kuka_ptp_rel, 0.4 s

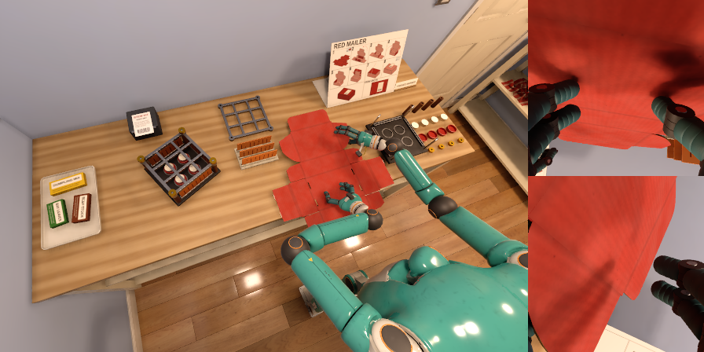R joints 50 21 -11 61 64 -40 -58, 721 -115 62, 72 58 -39, 10 47 88, 60, tips 0 -39 145, 12 38 146, -12 37 146. L joints 65 29 -75 112 13 -92 9, 485 13 25, 75 -2 -67, -7 99 -10, 59, tips 0 39 146, 12 -38 147, -12 -38 147. Torso joints 482. Base. Camera 275 500 974, 35 -21 -91, -34 -94 8

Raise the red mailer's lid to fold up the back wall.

R: PTP_REL {A1 -2.53, A2 3.29, A3 0.28, A4 7.26, A5 9.69, A6 -2.04, A7 -17.79}
R: GRIP(59.8)
L: PTP_REL {A1 -0.55, A2 -0.46, A3 -0.52, A4 -1.61, A5 -0.86, A6 1.34, A7 0.09}
